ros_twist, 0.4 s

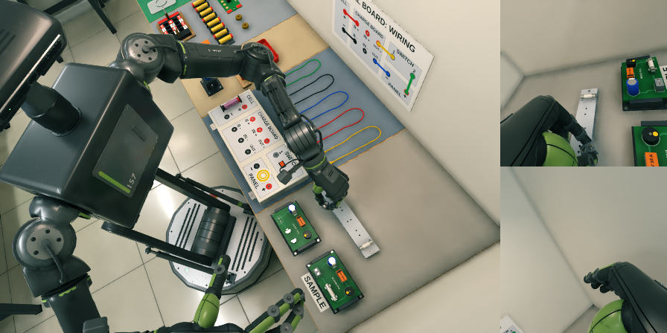R 465 -174 1278, 20 90 -39, 98 -16 13, 96, tips 15 -12 123, 21 106 124, 4 106 125, -13 107 122, -28 104 102. L 510 79 878, -7 -23 -97, -96 29 0, 2, tips 15 -33 124, 16 -56 125, 6 -45 63, -10 -42 56, -22 -42 51. Camera 558 -192 1749, -30 34 -89, 94 29 -20

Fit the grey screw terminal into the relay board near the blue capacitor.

right_twist: {linear: {x: 0.000, y: 0.000, z: 0.000}, angular: {x: 0.00, y: 0.00, z: 0.00}}
right_gripper: {position: 0.096}
right_thumb: {thumb_x: 0.000, thumb_y: 0.000, thumb_z: 0.000}
right_index: {index_x: 0.000, index_y: 0.000, index_z: 0.000}
right_middle: {middle_x: 0.000, middle_y: 0.000, middle_z: 0.000}
right_ring: {ring_x: 0.000, ring_y: 0.000, ring_z: 0.000}
right_little: {little_x: 0.000, little_y: 0.000, little_z: 0.000}
left_twist: {linear: {x: -0.054, y: -0.028, z: 0.016}, angular: {x: 0.00, y: 0.01, z: -0.72}}
left_gripper: {position: 0.000}
left_thumb: {thumb_x: 0.000, thumb_y: 0.000, thumb_z: 0.000}
left_index: {index_x: 0.000, index_y: 0.000, index_z: 0.000}
left_middle: {middle_x: 0.000, middle_y: 0.000, middle_z: 0.000}
left_ring: {ring_x: 0.000, ring_y: 0.000, ring_z: 0.000}
left_little: {little_x: 0.000, little_y: 0.000, little_z: 0.000}
